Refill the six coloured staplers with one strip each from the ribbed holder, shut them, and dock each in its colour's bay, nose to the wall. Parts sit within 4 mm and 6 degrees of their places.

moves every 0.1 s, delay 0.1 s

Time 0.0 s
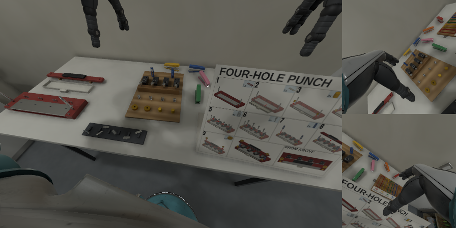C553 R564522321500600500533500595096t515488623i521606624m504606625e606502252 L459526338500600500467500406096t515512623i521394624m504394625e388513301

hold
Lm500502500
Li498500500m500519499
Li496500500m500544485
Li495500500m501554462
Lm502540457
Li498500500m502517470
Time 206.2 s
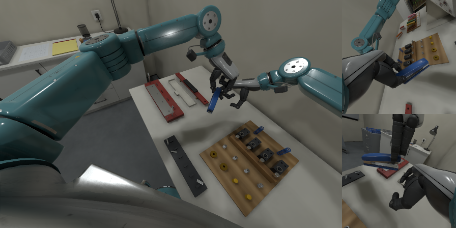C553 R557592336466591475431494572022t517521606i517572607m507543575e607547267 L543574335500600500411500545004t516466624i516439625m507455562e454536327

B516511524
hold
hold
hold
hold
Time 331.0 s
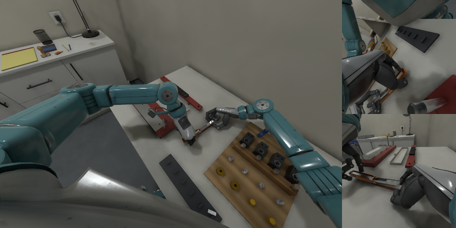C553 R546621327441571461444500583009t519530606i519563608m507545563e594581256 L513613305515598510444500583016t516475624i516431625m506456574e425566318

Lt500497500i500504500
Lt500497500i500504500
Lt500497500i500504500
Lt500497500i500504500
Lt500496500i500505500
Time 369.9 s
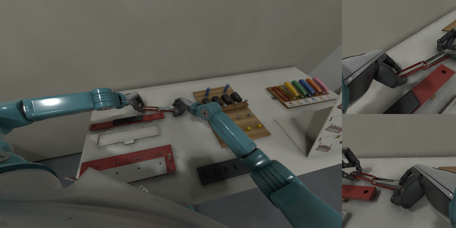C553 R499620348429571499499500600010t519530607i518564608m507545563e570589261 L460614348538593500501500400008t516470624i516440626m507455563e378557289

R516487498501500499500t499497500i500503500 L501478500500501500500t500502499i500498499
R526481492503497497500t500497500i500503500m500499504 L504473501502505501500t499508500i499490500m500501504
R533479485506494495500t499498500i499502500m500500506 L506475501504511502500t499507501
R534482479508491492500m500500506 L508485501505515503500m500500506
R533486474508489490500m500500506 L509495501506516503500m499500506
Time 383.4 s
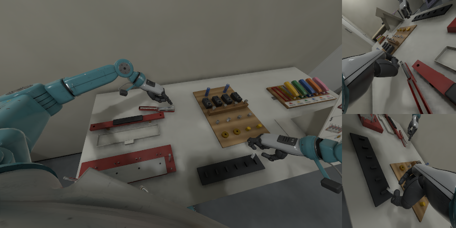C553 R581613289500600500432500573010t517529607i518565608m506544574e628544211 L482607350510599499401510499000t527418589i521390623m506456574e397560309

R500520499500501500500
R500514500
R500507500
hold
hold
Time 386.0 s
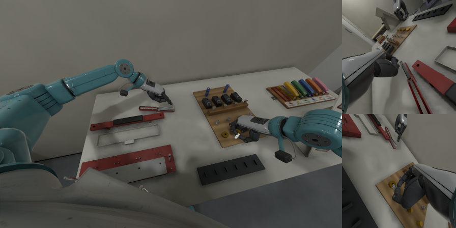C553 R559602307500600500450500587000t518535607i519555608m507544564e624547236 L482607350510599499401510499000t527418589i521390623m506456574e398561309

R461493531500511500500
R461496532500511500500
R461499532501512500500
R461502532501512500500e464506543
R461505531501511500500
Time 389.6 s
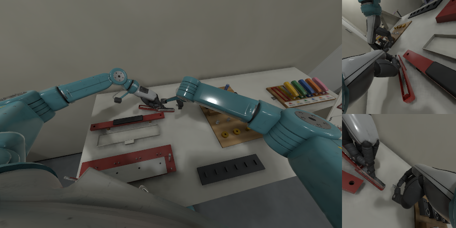C553 R508610349500600501500499600000t518535607i519555608m507545563e568557282 L473616350512599501401512500000t526419591i522392623m506456574e393563304

Li499501500
L498504500i499500500
L498504500i500499500
R497501501
R490504501500500501500 L498504500i500504502
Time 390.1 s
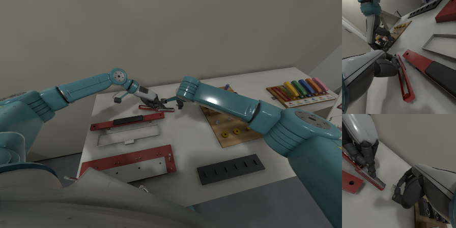C553 R508609349500600501500499600000t518535607i519555608m507545563e568557282 L473616350512599501401512500000t527417589i521387621m506456574e393563304

R483507501499500502500 L498504500i500508503
R479509501499500503500 L498504500i500511504
R480510501500500503500 L498504500i500516506
R485510501
R491510500 L498505500i500512504
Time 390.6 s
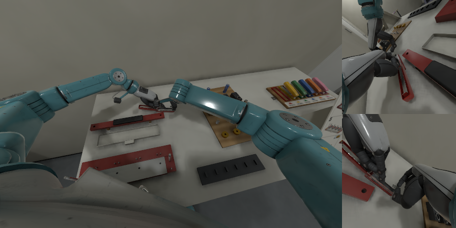C553 R499614350496600500500500600000t518535607i519555608m507545563e560560283 L473616350512599501401512500000t527417589i522390622m506456574e393563304

R496509500500500501500 Li500515505
R500507500
Li499513504
R500501500 Li499510503
R500501499 Li499508502
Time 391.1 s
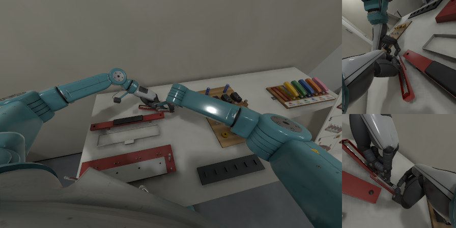C553 R497617350495600500500500600000t518535607i519555608m507545563e559562282 L473616350513599501401513500000t527419590i522393624m506456574e393563304

R500501498 Li499507502
Li498506502
Li498506502
R500501501
Li499510503
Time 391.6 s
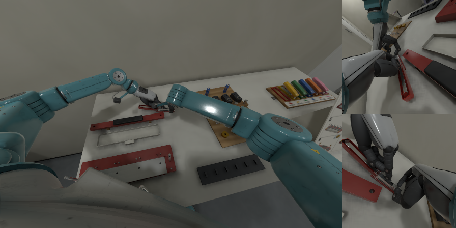C553 R497617349495600500500500600000t518535607i519555608m507545563e559562282 L473616350512599501401512500000t527417589i521390622m506456574e393563304

Li500509503
R499500501
Li501509504
R500500501 Li501509503
hold
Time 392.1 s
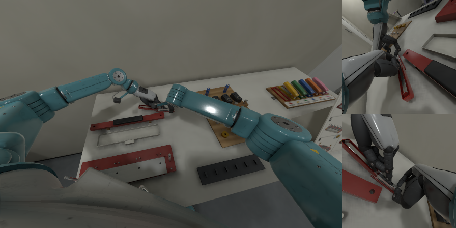C553 R497617349495600500500500600000t518535607i519555608m507545563e559562282 L473616350512599501401512500000t527418590i522390622m506456574e393563304

Li500512504
R501501501
Li499510504
Li499508503
Li498505502
hold
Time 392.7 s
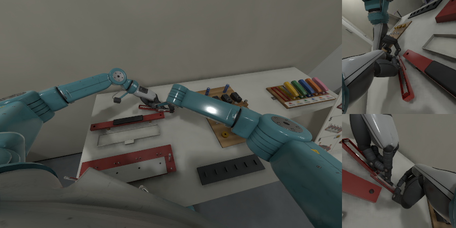C553 R497617349495600500500500600000t518535607i519555608m507545563e559562282 L473616350513599501401513500000t527418590i521391623m506456574e393563304

R500500501 Li499505501
Rt501503499i500497498 Li499504501
R501500501t500501500i500499500 Li500503501
Rt500499500i500501500 Li501501500
Rt500498500i500502500 Li501500500
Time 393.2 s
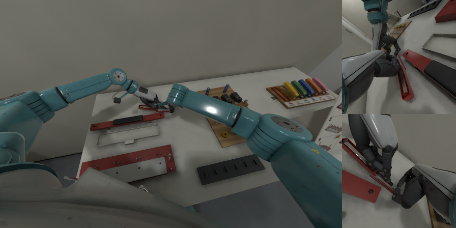C553 R498617349495600500500500600000t518534607i519555608m507545563e559562282 L473616350512599501401512500000t527418590i521389622m506456574e393563304

R501499501t500497500i500503500 Li502500500
R501495500500500502500t500494500i499508500m500499504
R502492500500500506500t499491500i498512500m500500506
R505496500500500512500t499490500i498514499m500500506e521503496 Li500504502
R507500500500500517500m500500506 L500504499i500506503
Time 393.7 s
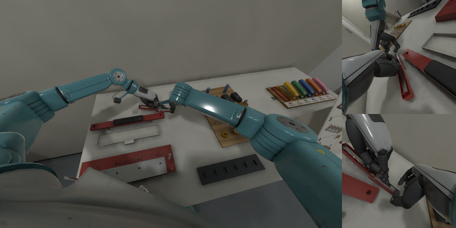C553 R499615349486599500500500600016t517525607i517568608m507544569e565562281 L473616350512599501401512500000t527418589i522387621m506456574e393563304

R508502500500501519500m500499505 L503503499499500503500i499509503
R508502500500500519500 L506501499499500504500i499513505
R508502500500500519500 L506496499i499517506e505495507
R508502500500500520500m500500501 L503489499499500503500i499514505
R508503500500500520500 L498479500i500515505
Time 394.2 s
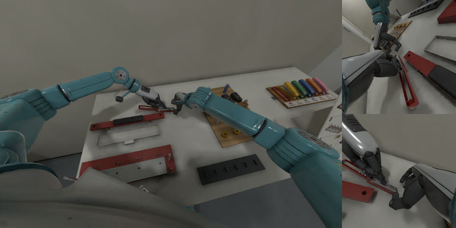C553 R501615349452588500500500600021t517521607i517573607m507543574e577570274 L475613350509600500400509500000t526419591i521394624m506456574e394561306

R506504500500500519500 L494472500i500510503
R502507500500500518500 L492472500i501500500
R498510500500500515500 L493480500i501496499
R492513500500500508500 L496489501i500496499
R489513500500500503500 Li500497499
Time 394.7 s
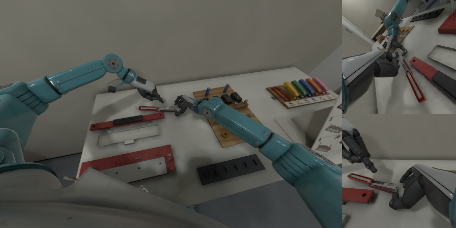C553 R501618349430571500500500600022t517521607i517573607m506543574e580577268 L472602350508600500400508500000t527419590i521392623m506456574e391556305

R492509500
R497504500
hold
hold
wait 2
Rt499500499
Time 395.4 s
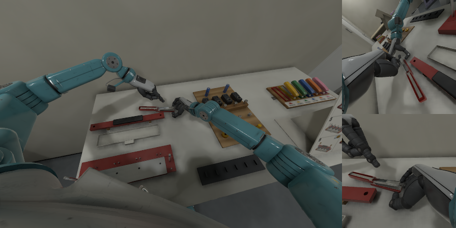C553 R498621349429571500500500600021t517521606i517573607m506543574e578579268 L472602350508600499400508500000t527418590i521390622m506456574e391556305

hold
R499500499
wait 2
Rt500500501i500499501 L499501500501504499500t499504505i497504501
Rt501504501i501495501 L497501500501508498500t491543531i494511503
L495501500501512496500t489560534i495515503
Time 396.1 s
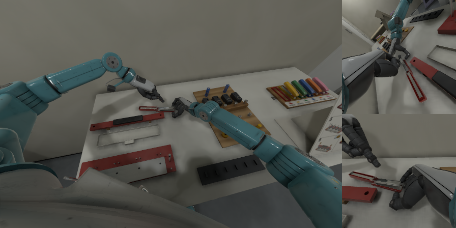C553 R498620349429571500500500600021t516522606i517572608m506543574e578579268 L471602350509600500400509504000t526421593i519393623m506456574e392557305

R500501500t501504500i501495500 L493501499502516495500i497516501
Ri500494500 L492501499502517495500i499513500
Rt500502500i500495500 L493502500502517495500t498513501i500510499
Rt500502500i500495500 L493502500503517495500t499506500i500512500
Rt500503500i501495500 L493502499503517496500t499505500i500513500
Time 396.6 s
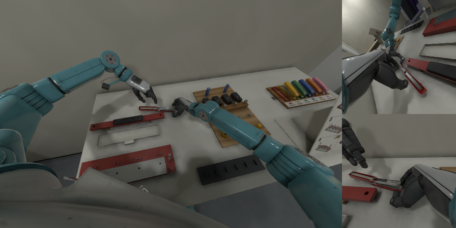C553 R498621349429571500500500600011t517527607i518563608m507543574e578579268 L468603350518598499407517533029t515480624i515415625m506456574e394559307

Rt500504500i500497500 L492502499504517496500t500498500i500511500
Rt500502499i501497498m500500499 L493501500504516495500t500495500i500503500e506500505
Rt500505497i501494496m500500497 L493502500504516495500t500499500i500501500e506499505
Rt501509496i502491495 L493502500505517496500t500498500i500503500
Rt500505497i501493496m500500497 L493502499505517496500t501492498i501511498m500500498
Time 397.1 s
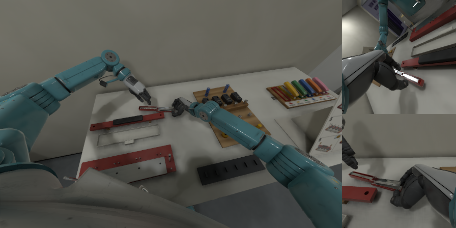C553 R498621349430571500500500600009t518529607i518562608m507543572e578579268 L464603349527596500424521561023t515479624i515426625m506456574e398560309

Rt500502499i501496498m500500497 L492502500505516495500t500498500i500502500m500500499
R500501500t500502498m500500497 L492502500505516495500t500502500i500498500m500500501
R500502500m500500497 L493501500505516496500i499495501
Ri500495498m500500497 L493501499506516496500m500500501
Rm500500497 L493502499507516496500
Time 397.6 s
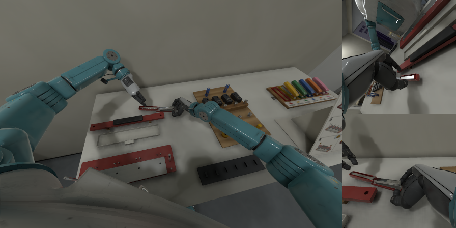C553 R498621349429571500500500600008t518529606i519562608m507543568e578579268 L461604349535594500448520583021t515478624i515428625m506457574e401561311

Rt499503498i500494497m500500497 L493502500507516495500
Rt499504498i501493497 L493502500507516495500
Rt500505497i502492496m500501498 L493502500507515496500
Rt500506497i502491496 L493502500507515496500
Rt500507496i502490495m500501499 L493502500507515496500
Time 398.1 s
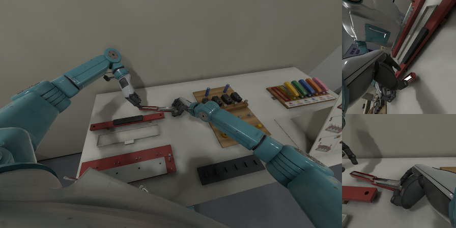C553 R498621349429571500500500600008t518530606i518562608m507544564e578579268 L457605349544590500477511597022t515478624i515427625m506457574e403561312

L494503499508515496500
L499510499507512496500
L504518500505509497500
L509521500e508505502
L510519500501502500500
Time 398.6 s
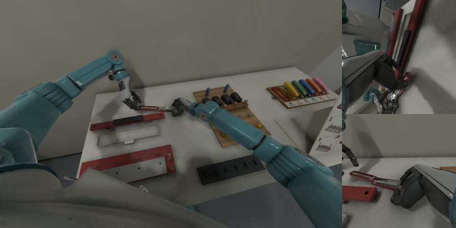C553 R498621349429571500500500600009t518530606i519562608m507545563e578579268 L457611349550587500499500600022t515478624i515427625m506457574e405563312

L507511500
L502504500
hold
hold
Lt500495500i500505500
hold
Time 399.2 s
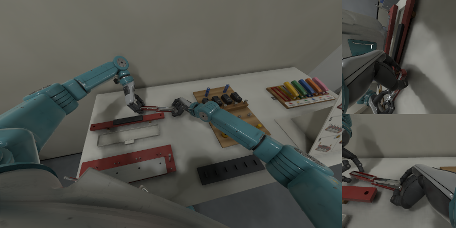C553 R498621349429571500500500600009t518530606i519562608m507545563e577579268 L459615349550587500500500600021t515478624i515428625m506457574e406564313

Li500505500
Lt500496500i500505500
Li500505500
Lt500497500i500505500
Lt500497500i501506500
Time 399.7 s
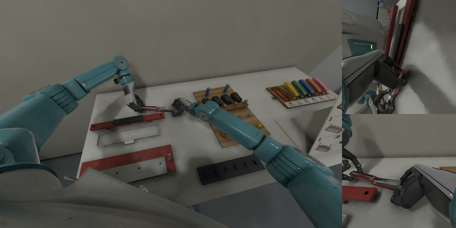C553 R498621349429571500500500600009t518530606i519562608m507545563e577579268 L459614349550587500500500600011t515472624i515436626m506457574e406564313

Lt500496500i501506500
Li501506500
Lt500501500i500502499
Lt500494498i501508497m500500499
Lt501486496i502514495m500500497
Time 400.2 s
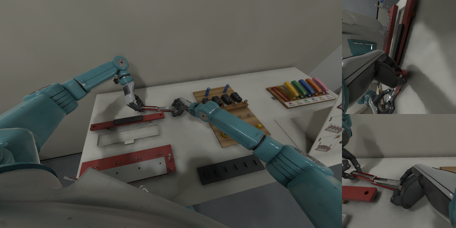C553 R498621349429571500500500600009t519530607i519562608m507545563e577579268 L459614349550587500500500600007t515470624i516440626m506457574e406564313

Lt502481494i503517493
Lm500500497
L500499500500500502500i503517493m500500497
L501496500500500506500m500500497
L501494501500500510500m500500497
L502492501500500513500
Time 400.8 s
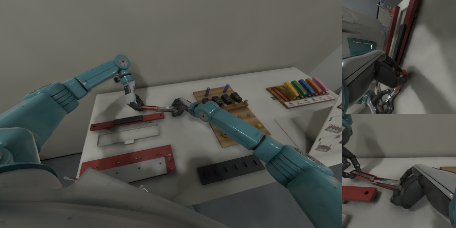C553 R498621349429571500500500600009t519530607i519562608m507545563e577579268 L459613349543590500500500600005t516469624i517442625m506456568e408563314

L503491500500500515500m500500497
L503491500500500515500e510487510
L504490500500500514500m500500497e510483511
L506487501500500513500e512483511
Re501497502 L508484501500501509500e511483509
